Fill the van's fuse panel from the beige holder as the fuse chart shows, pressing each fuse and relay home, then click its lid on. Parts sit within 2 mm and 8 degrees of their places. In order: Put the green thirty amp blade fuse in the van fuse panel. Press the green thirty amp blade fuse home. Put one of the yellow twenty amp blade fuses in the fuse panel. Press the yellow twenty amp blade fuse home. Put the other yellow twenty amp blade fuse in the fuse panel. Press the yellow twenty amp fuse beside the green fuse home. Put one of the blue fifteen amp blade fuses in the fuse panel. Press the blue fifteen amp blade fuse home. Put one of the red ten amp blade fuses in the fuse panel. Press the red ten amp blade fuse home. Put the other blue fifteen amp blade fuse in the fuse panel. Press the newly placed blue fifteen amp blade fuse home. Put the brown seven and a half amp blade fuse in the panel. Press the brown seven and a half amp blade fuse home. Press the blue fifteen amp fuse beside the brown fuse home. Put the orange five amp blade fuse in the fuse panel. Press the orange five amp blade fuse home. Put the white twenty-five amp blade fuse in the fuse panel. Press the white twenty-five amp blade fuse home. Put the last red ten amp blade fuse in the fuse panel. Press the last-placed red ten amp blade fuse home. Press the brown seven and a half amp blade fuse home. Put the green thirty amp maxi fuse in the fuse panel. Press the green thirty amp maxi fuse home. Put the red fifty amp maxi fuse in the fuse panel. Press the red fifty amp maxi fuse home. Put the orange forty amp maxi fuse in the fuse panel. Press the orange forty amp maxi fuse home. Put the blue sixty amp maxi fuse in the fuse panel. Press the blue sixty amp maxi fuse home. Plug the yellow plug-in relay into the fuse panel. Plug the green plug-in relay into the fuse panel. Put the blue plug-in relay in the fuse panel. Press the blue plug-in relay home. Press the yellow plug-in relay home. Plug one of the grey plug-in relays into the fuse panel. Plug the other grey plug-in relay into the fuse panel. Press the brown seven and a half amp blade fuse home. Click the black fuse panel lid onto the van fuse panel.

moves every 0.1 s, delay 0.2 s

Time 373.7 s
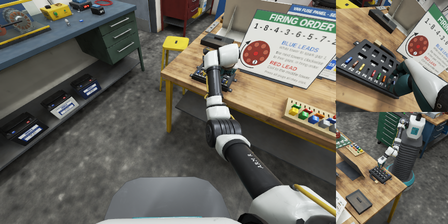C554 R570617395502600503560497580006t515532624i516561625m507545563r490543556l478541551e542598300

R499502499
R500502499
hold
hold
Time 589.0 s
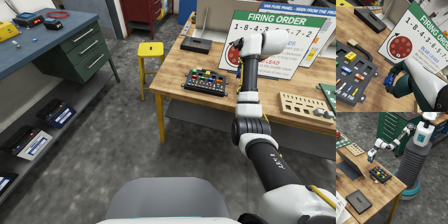C554 R584603391500600500531500595023t515528624i523566625m507566625r490542556l478542551e558593301

R461500520
R467501516
R475503512
R483505508
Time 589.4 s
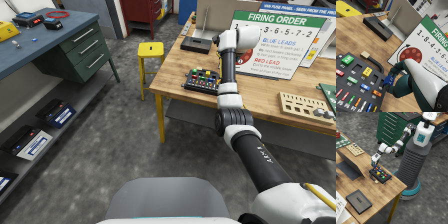C554 R568604400500600500530500595023t515528624i523566625m507566625r490542556l478542551e546589305

R490504504
hold
hold
hold
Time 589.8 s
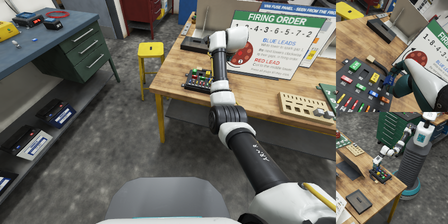C554 R563606402500600500530500595023t515528624i523566625m507566625r490542556l478542551e543588306

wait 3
R500498499
hold
R500498499
hold
hold
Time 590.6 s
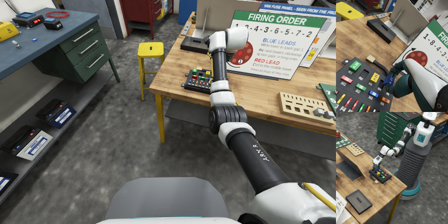C554 R564606403500600501530500595023t515528624i523566625m507566625r490542556l478542551e543588306

R500504499499499501500
R500511499499499502500t500513497r500501499
R500516499499499502500
R500516499
R500514499
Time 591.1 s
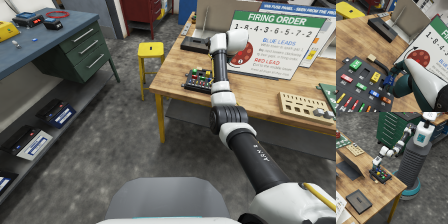C554 R564610403498600499529501596023t515528624i523566625m507566625r490543556l478542551e544588306

R499511499
R499508498
R499505498
R499504499
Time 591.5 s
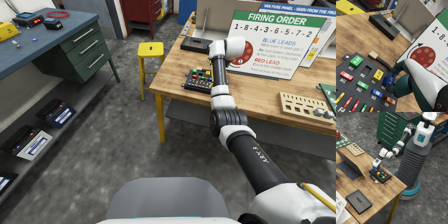C554 R564615403498600499529501596023t515528625i523566625m507566625r490543556l478542551e544590305

hold
hold
hold
R499507498t502520493i499490497m499490496r500500501
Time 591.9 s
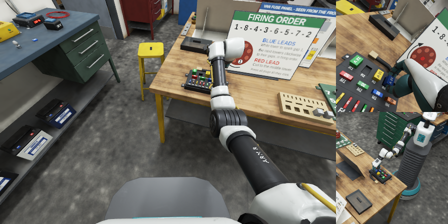C554 R564616403498600500529501596023t515528625i523566625m507566625r490543556l478542551e545590305

R498511498t503528490i499487496m499487495
R498515498i499487496
R498516498r499500500
R498518498
